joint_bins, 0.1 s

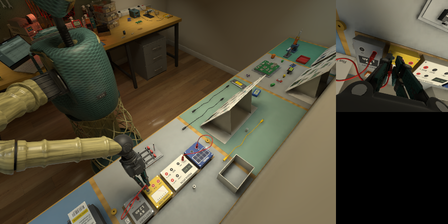R joints 120 37 46 123 69 57 -85, 699 -143 90, 41 -4 -91, 9 100 0, 11. Torso joints 614. Base. Camera 1012 -269 893, -49 48 -73, 73 68 -3

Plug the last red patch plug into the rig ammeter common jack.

127 128 128 128 127 127 128 0 128 128 128 128
